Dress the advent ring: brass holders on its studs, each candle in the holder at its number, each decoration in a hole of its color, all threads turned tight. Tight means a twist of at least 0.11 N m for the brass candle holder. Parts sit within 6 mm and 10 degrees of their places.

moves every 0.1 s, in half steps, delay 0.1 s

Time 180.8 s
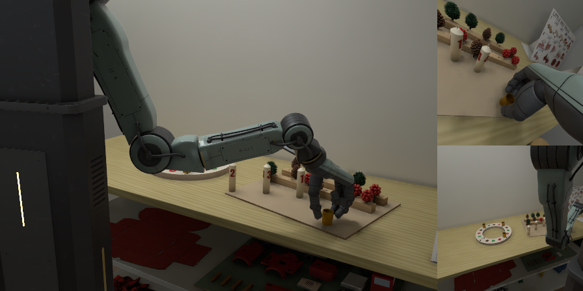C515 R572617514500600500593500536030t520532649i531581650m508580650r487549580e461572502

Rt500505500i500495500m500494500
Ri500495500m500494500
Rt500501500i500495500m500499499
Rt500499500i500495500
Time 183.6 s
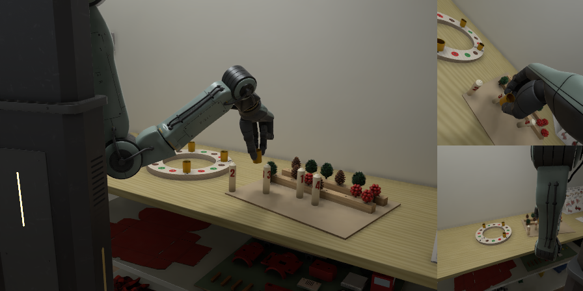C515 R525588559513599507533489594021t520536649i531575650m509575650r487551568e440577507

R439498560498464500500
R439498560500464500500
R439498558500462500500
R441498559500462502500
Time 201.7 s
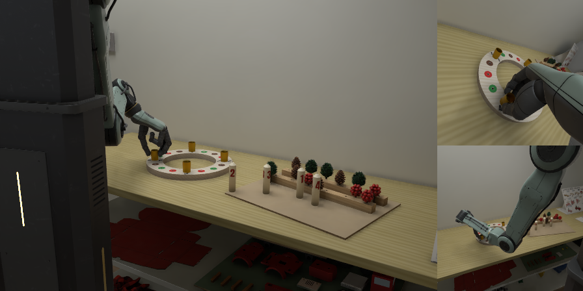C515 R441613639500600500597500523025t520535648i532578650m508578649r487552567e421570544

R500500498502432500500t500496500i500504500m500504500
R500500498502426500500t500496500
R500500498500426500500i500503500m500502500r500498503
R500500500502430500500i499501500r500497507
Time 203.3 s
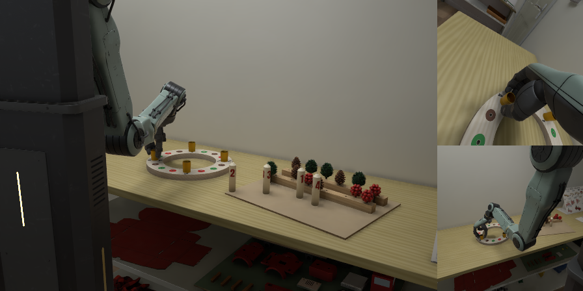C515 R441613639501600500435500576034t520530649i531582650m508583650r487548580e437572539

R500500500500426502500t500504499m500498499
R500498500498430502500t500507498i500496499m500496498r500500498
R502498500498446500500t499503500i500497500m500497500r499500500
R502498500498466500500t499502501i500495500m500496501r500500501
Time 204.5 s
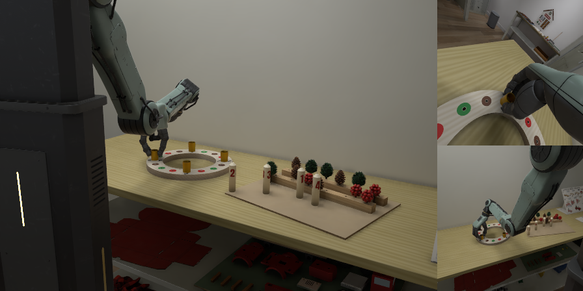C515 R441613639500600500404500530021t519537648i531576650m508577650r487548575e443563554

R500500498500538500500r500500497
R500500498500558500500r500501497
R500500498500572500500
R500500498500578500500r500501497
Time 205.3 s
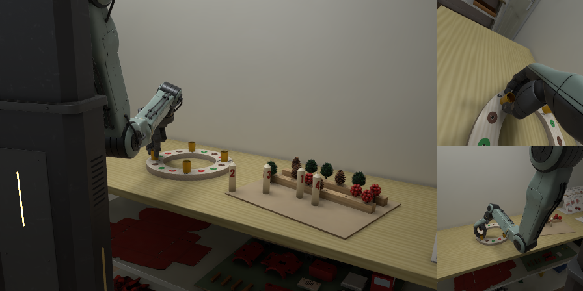C515 R441613639500600500471500596021t519537648i531576650m508577650r486550568e433575531

R500500500500564498500r500501499
R500500500500564500500
R500500500500562500500
R500500500500560498500
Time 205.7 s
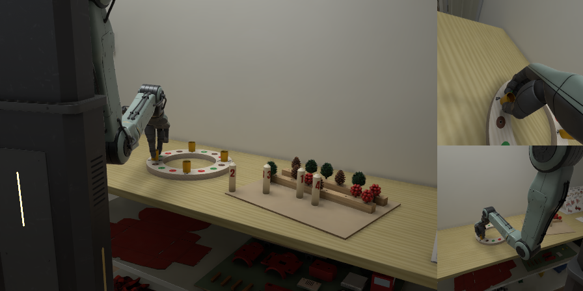C515 R441613639499600500519501598021t520537648i531577650m508576649r486551567e428576526

R500500500500562498500
R500500500500564500500
R500500500500564500500
R500500500500566500500
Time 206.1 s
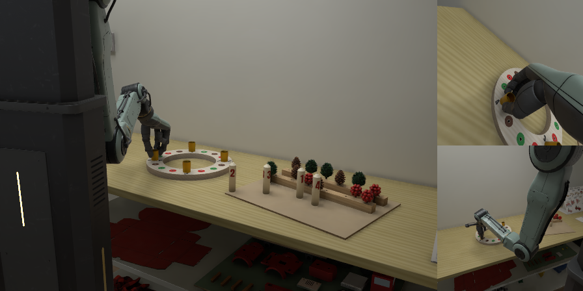C515 R441613639499600500562500579021t520537648i531577650m508576649r486551567e425576528

R500500502498570500500
R500500502498576500500t500514496i499492498
R500500500498578500500
R500500500498568500500
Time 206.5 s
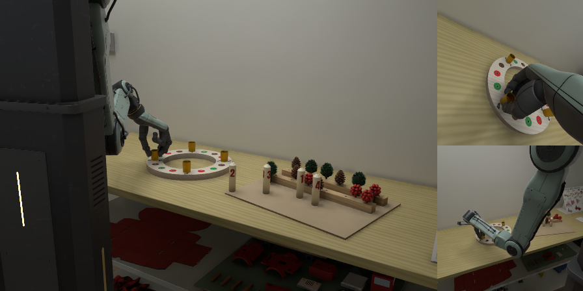C515 R441613639499600500594500533020t519537648i531576650m508576649r486551567e422572540

R502500500498550500500t501513496i499493498m500495498
R502498500500530500500t500506498i499497499m500498499
R502498500500512500500t501500500i500501500m500501500
R500500498498496500500t501500500
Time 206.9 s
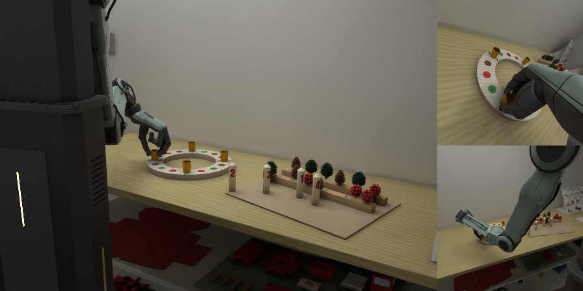C515 R441613639500600500600500508022t519536648i531576650m508577649r486551567e420569547

R500500498500482500500t501500500i500501500m500501500
R500500500500462500500i500501500m500501500
R500500500500444500500t500499500i500502500m500502500
R500500498500432500500t499496500i500505500m500504500
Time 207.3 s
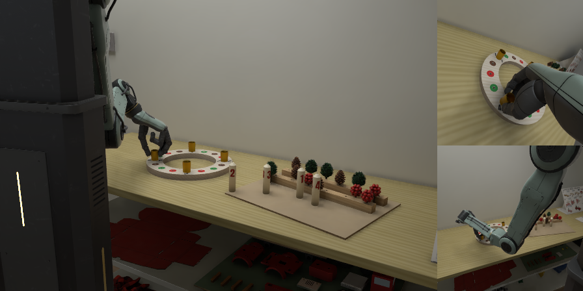C515 R441613639500600500594500534025t520534649i531578650m508578649r486551567e421572541

R500500498500426500500t499496500i500504500
R500500498502426500500t499496500i500502500m500502500r500499503
R500500500502430500500t500498500r500499506
R500498500502432502500r500499506
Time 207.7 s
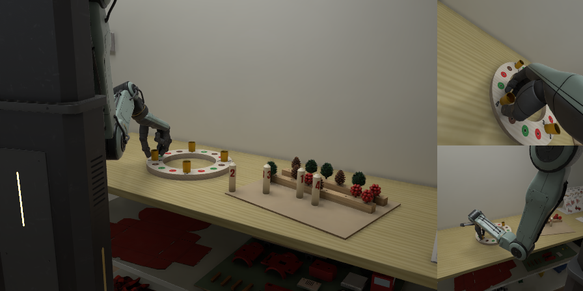C515 R441613639501600499563500578033t519530649i531582650m508582649r486550570e425575529

R500498500502434502500i499500500r500499507
R502500500502438500500m500501500r500499506
R502500500502438500500r500499505
R502500498502438502500
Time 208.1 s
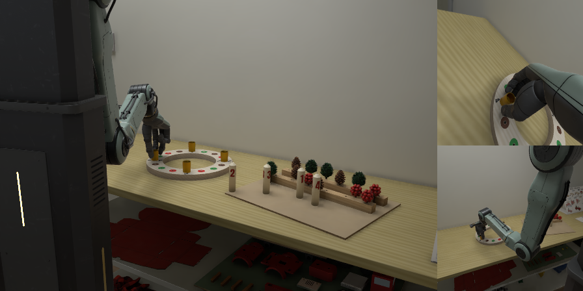C515 R441613639501600500519500598034t519530649i530582650m508582649r487549578e428576526

R502500498502438502500
R502500500500438500500
R502498502500436500500
R502498500500432502500
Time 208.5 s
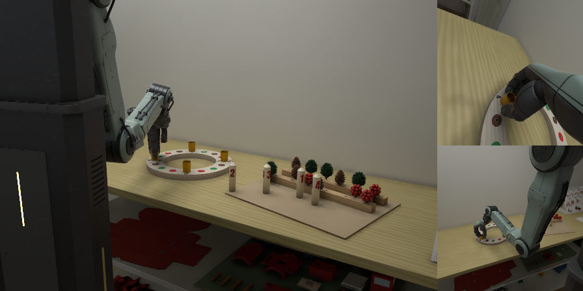C515 R441613639500600500471500596034t519530649i530582650m508583649r487549579e432575530

R502500500500428502500
R502500500500426500500
R502500500498424500500t500502500i500499500
R500500502498426500500t500501500i501500500m500501500
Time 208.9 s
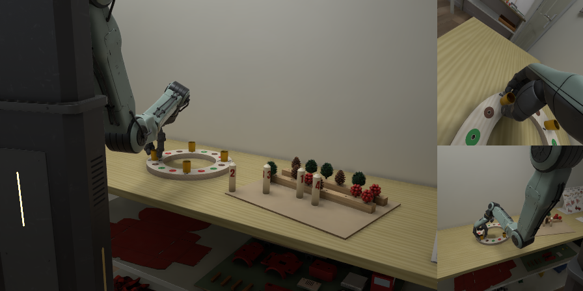C515 R442613639500600501425500566033t519530649i530582650m508583649r487549579e439570542

R500498502498430502500t500505499i500498500m500499500r500500499
R500498500498446502500t500501500i500499500m500500501r500499500
R502498500500466500500t500504500i500496500m500496500
R500500500500484500500i500496500m500495500r500500501
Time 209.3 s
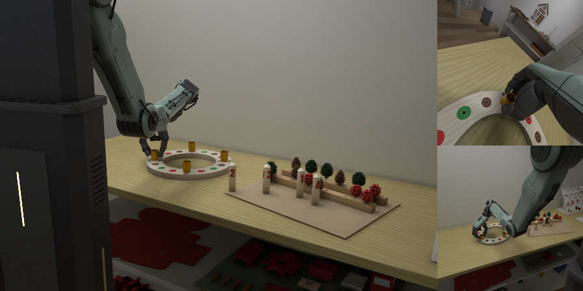C515 R442613639500600501405500531029t519533648i531580650m508582650r487548579e443564554

Rt500504500i500495500m500495500
Rt500504500i500495500m500495500
Rt500501500i500499500m500499500
Rt501506498i499497499m500498499r500500498
R500500498500512500500t501512496i499494498m500495497r500500496
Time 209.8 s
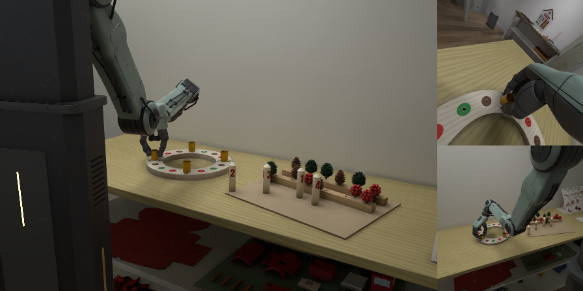C515 R442613639500600500404500529023t520536649i531577650m508578650r487549579e443563554

R500500498500526500500t501514496i499493498m500494497
R500500500500548500500t502514497i499492498m500493498r500500496
R500500500500568500500m500493498r500500497
R500500498500576500500t502514496r500500497
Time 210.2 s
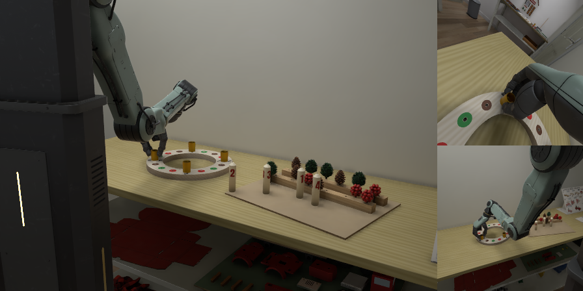C515 R442613639500600500420500560021t519537648i531576650m508577650r487549574e440569545

R498500498500578500500r500501497
R498500500500576498500
R498500500500570498500r500501497
R500500500500568500500
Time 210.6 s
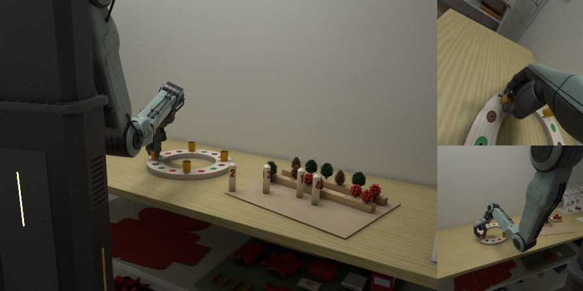C515 R441613639500600499465500594021t519537648i531576650m508577650r487550571e433574532

R500500500500566500500r500501497
R498500500500564498500
R498500500500562498500
R500500500500560500500r500501499
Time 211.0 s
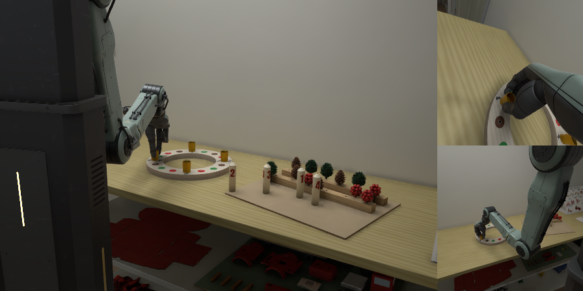C515 R441613639500600500513500599021t519537648i531576650m508577650r487551568e429576526

R500500500500562500500
R500500500500562498500
R500500500500562498500
R500500500500566500500
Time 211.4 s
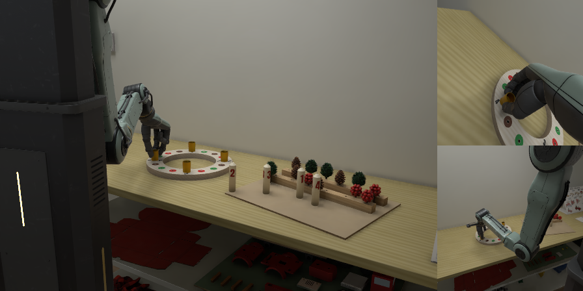C515 R441613639500600500556500583021t520537648i531576650m508576650r486552567e426576527

R500500500498570500500
R500500502498572500500
R500500502498576500500
R502498500500576500500
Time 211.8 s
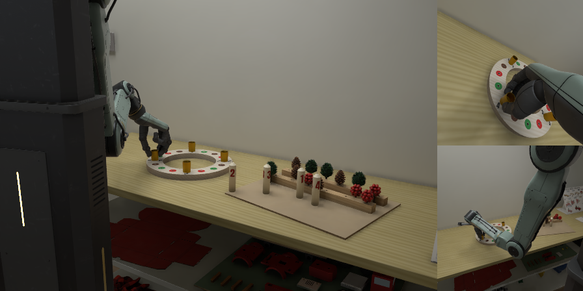C515 R441613639500600500591500540021t520537648i531576650m508576650r486552567e422572538

R502498500500560500500
R500498500498540500500t501509498i499495499m500496499
R500498500498520500500t500502500i500499500m500499500
R502500500500504500500t500499500i500501500m500501500
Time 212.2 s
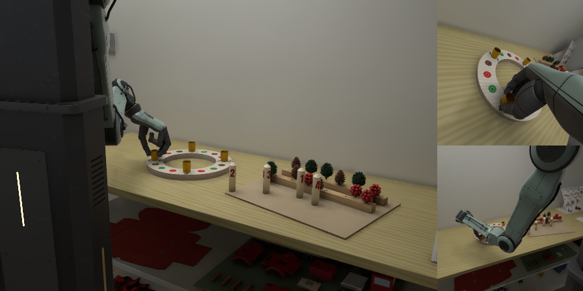C515 R441613639500600500600500508022t520536649i531576650m508577650r486552567e420569547

R500500500500488500500
R500500498500472502500i500502500m500501500
R500500498500454502500t500500499m500502500
R500500500500438500500t500497500i500504500m500504500
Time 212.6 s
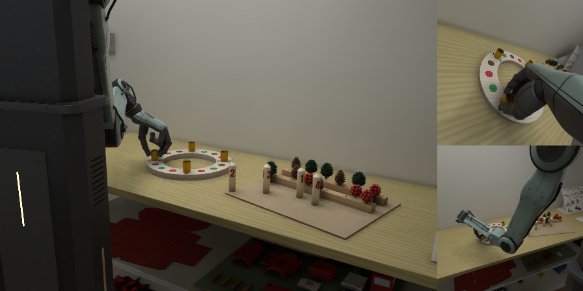C515 R441613639500600500596501528025t520534648i531578650m508578650r486552567e421571542

R500500500500428500500t500495500i500505500m500505500r500498504
R500500498502426500500i499503500m500503500r500499506
R500500498502428500500t500498500r500499506
R500500498502430500500r500499507
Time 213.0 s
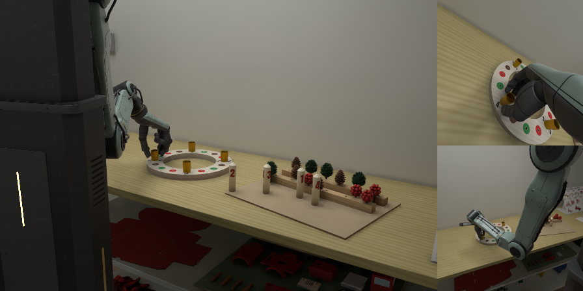C515 R441613639500600499568501574034t520530648i531582650m508582650r487550573e425575530

R500498500502434500500r500499506
R500500500502438500500r500499504
R502500500502438502500r500499502
R504500499500438502500
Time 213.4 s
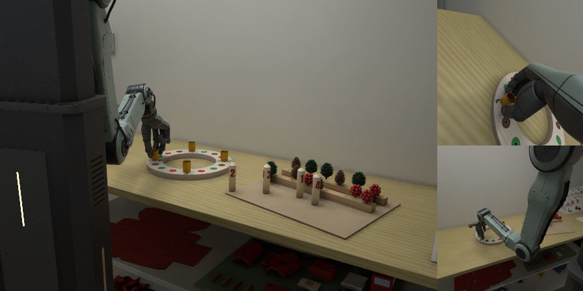C515 R441613639500600500525500597034t520530648i530582650m508582650r487548579e428576525

R502500500500438500500r500500501
R500500500502438500500
R502500500502438502500
R502500500500434502500
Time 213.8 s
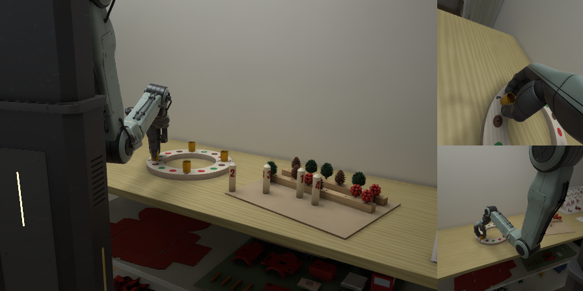C515 R441613638500600500478500597034t520530648i530582650m508582650r487548580e432575529

R502500500500430500500
R502498502500428500500
R502498502498426502500
R502500500498424502500t500502501i500498500m500497500
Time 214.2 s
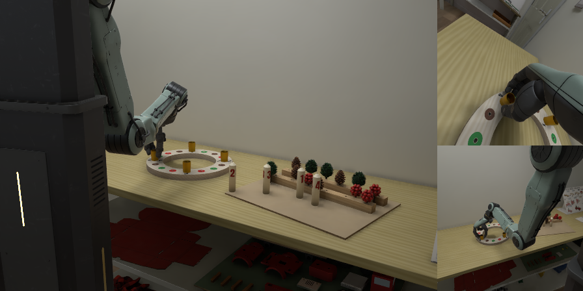C515 R442613639500600500425500566033t520530648i530582650m508582650r487548580e438571541

R500500500498426500500t500502500i500497500m500498500
R500500500500438500500t500501500m500499500
R500498500500456500500t500503500i500495500m500497500
R500498500498474500500t500504500i500494500m500495500
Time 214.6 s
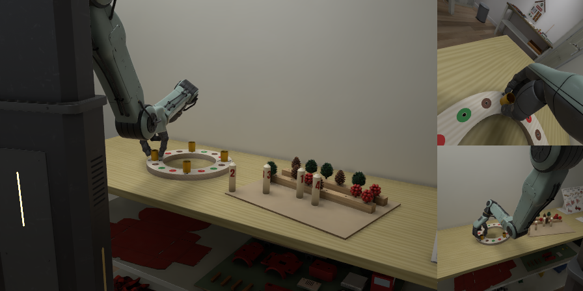C515 R442613639500600501406500533029t520532649i530579650m508580650r487548580e443564553

Rt500505500i500493500m500495500
Rt500505500i500499499m500499500
R502500498500500500500t500503499i500496498m500498499
Rt500508498i499493498m500495498r500500497
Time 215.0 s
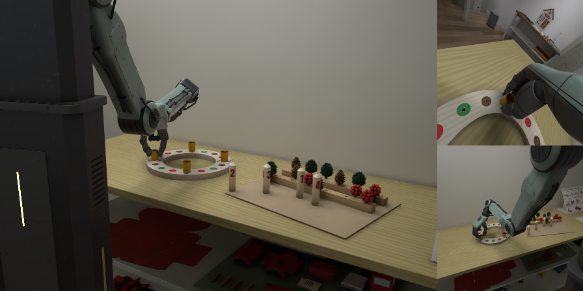C515 R442613639500600500404500528023t520535649i531577650m508578650r487548580e443563555

Rt501513496i499490498m500492497r500500496
R500500500500506500500t501514496i498489497m500492497
R500500500500520500500i498490497r500500497
R500500498500538500500r500500497
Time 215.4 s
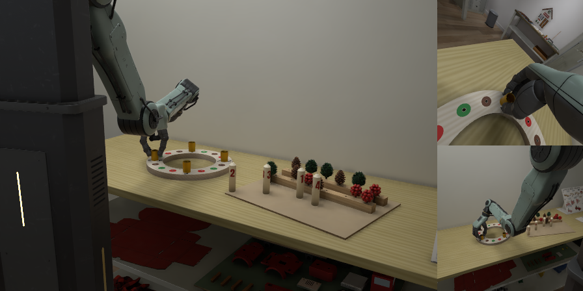C515 R441613639500600500406500535021t519536648i531575650m508576650r487549576e443564553

R500500498500558500500r500500497
R500500498500572500500r500501497
R500500498500578500500r500501497
R500500498500578500500
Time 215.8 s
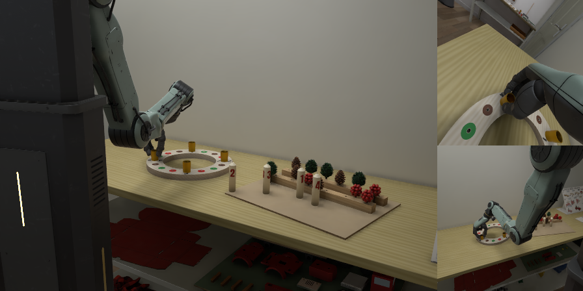C515 R441613639500600500435500576021t519536648i531575650m508577650r487549572e438571539

R500500500500574498500t503513496r500501497
R500500500500570498500
R500500498502568498500
R500500498500564498500r500501498
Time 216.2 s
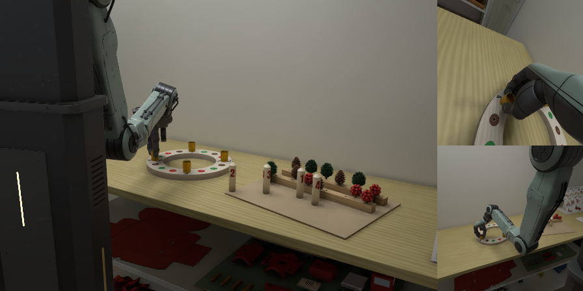C515 R441613639500600500483500599021t520536648i531575650m508576650r487550569e431575528

R500500498500562500500
R500500500500562500500
R500500500500562498500
R498500500500562498500
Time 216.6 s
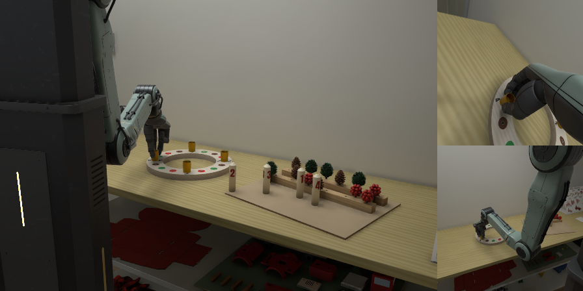C515 R441613639500600500530500595021t520536648i531575650m508576650r487551567e427576525

R498500500500562500500
R500500500498564500500
R498500500498566500500
R498500500500570500500
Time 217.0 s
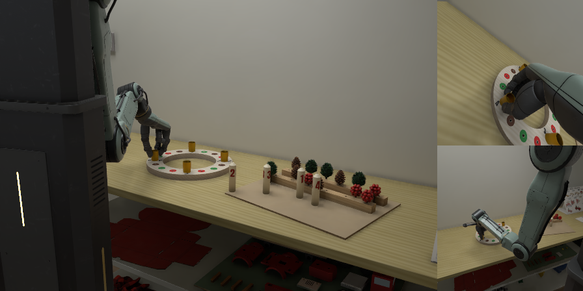C515 R441613639500600500571500570021t520536648i531575650m508576650r487551567e424575530

R498500500500574500500
R498500502498578500500
R498500502498568500500
R498498502498550500500t501513497i499492498m499494498
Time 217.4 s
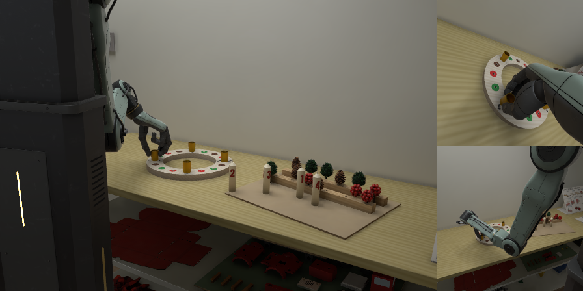C515 R441613639500600501598500522021t520536648i531575650m508576650r487551567e421571543

R498498500498530500500t501506499i499496499m500497499
R500500500500512502500t501500500i499500500m501500500
R500500500500496502500t501499500i500501500
R500500500500482500500m500501500
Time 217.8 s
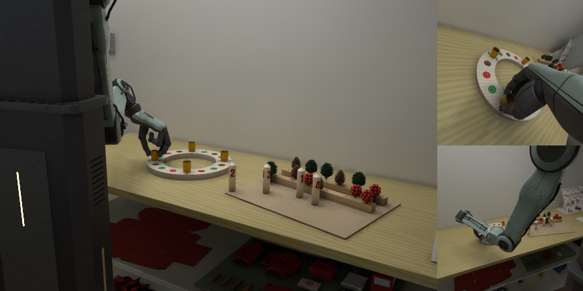C515 R441613639500600500599500510024t520534649i531576651m509577650r487551567e420569547

R498500500500462500500t500499500i500501500
R498500500500444500500t500498500i500502500m500502500
R502500498500432500500t500495500i499505499m500505499r500499502
R502500498500426500500t499496500i499506499r500498506
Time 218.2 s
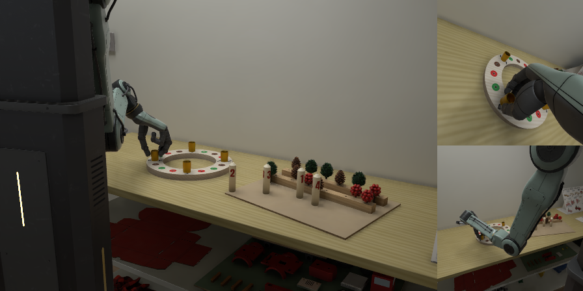C515 R441613639500600500588500547029t520532649i531579650m509580650r487551567e422573537

R502500498502428500500t499498500i500504500r500499506
R500500498502432500500i500501500r500499507
R500500498500434502500m500499500r500499506
R502500500500436502500r500499505
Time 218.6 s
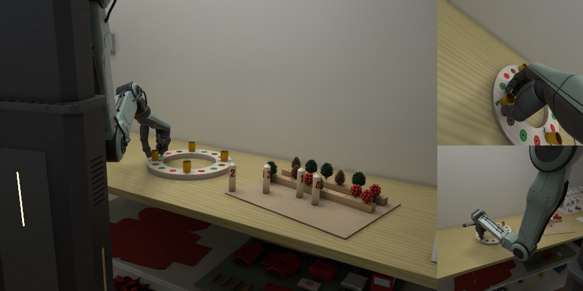C515 R441613638500600499552501585034t519530649i531583650m509583649r487549576e426576527

R502500500502436500500
R502500500502438500500r500500502
R502500498502440502500
R502500500500440502500
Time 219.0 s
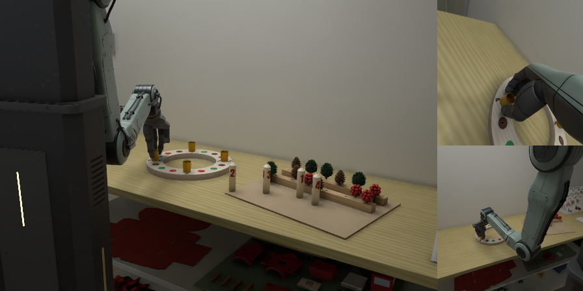C515 R441613639500600500508500600034t519530649i531583650m509582649r487548580e429576526

R502500500500436500500
R502500500500434500500
R502500500500434502500
R502500500500432502500
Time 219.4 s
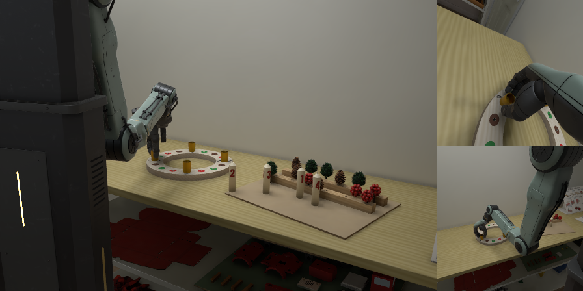C515 R441613639500600500459500591034t519530649i531583650m509582649r487548580e434574532

R502500500500428500500
R500500500498424500500
R502500500498424502500t500502500i500497500m500498501
R502500502498426502500t500504500i500498500m499499500r500500499
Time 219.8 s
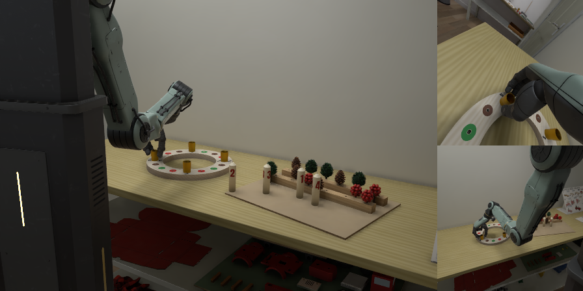C515 R441613639500600501417500555033t519530649i531582650m509582650r487548580e441568546

R502498500498438500500t500501500i500499500r500499500
R500498500498458500500t500503500i500497500m500497500r500500501
R498500500500476500500t500504500i500495500m500496500r500500501
R500500500500490500500i500495500m500496500
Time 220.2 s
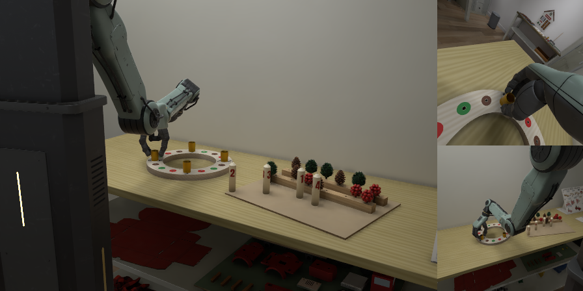C515 R442613639500600501403500524025t520534649i531578650m508578650r487548580e444562556

Rt500501500i500495500m500495500
Ri500499500m501500500
R500500500t500506499i499496499m500498499r500500498
R500500500500508500500t501515496i499493497m500495497r500500496
R500500498500520500500t502523493i498488496m499490496
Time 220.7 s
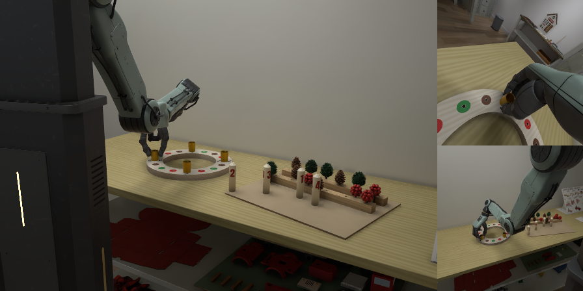C515 R442613639500600500403500523023t519535649i531577650m508577650r487548579e444562556

R500500498500538500500t503524492i498488496m499489496r500500496
R500500500500560500500t504524492i498487496m499489496r500500497
R500498500500574500500r500500497
R498498498500578500500r500501497
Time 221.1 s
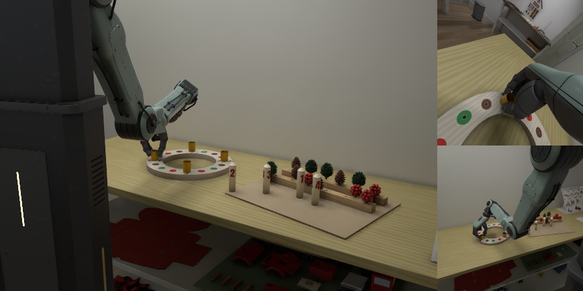C515 R442613639500600500417500556020t519537648i531576650m508575649r487548574e440569544

R498500500500576500500r500501497
R498500500500574498500
R498498500500572498500r500501497
R498498500502568498500
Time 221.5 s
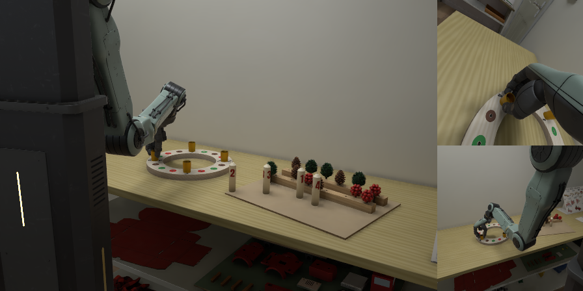C515 R441613639500600499461501592020t519537648i531576650m507575649r487549571e433574531

R498500500502564500500
R498498500500562500500r500501498
R498498500500562498500
R498500502500562498500
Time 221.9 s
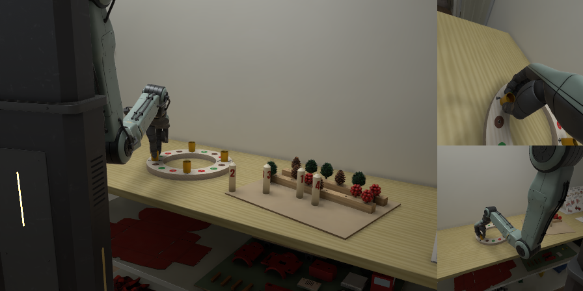C515 R441613638500600500515500599020t519537648i531576650m507575649r487551568e428576525

R498498500500562500500
R500498502498564500500
R500500502498564500500
R500498502500566500500
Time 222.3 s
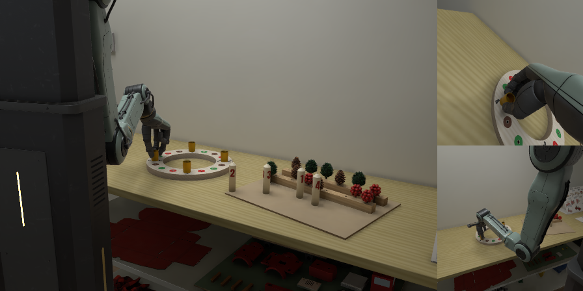C515 R441613639499600500554500584020t519537648i531576650m507575649r487551567e425576528

R500498500498568500500
R500500500498572500500
R500498500498576500500
R500498500498568500500t508524492r500501500
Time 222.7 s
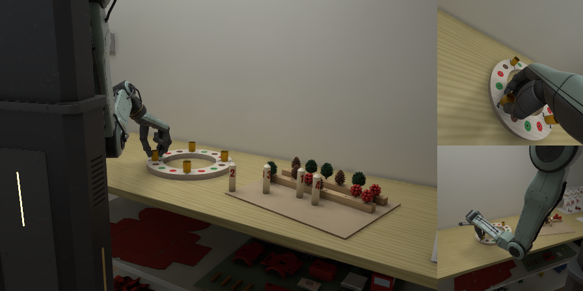C515 R441613639499600501589500545019t516537648i531575650m508576649r487551567e422572539

R500498500498550500500
R500498498498530500500t512524493m500487495
hold
hold
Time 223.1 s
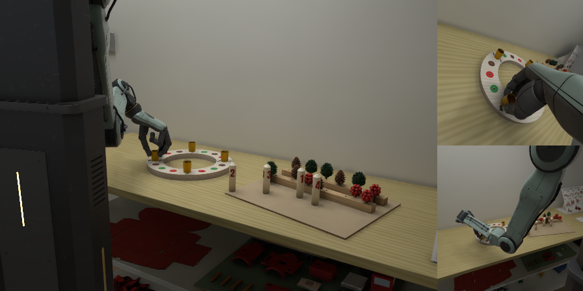C515 R441613639500600500599500515019t513538648i531573649m508577650r487552567e420569546

Rt514524492
R500498500500502500500
R500498500500514500500
R500498500500530500500t514524492
